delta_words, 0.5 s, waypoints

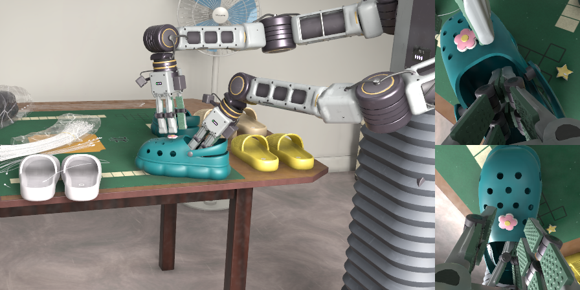R -95 455 1757, 17 98 -9, 45 1 89, 40. L -29 520 1754, -54 81 24, 41 0 91, 0. Camera 585, 2 28 96, 100 -6 0

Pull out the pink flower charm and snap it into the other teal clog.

R left 4 down 2 tipaway 0 L down 27 near 5 tipnear 1 tipright 1
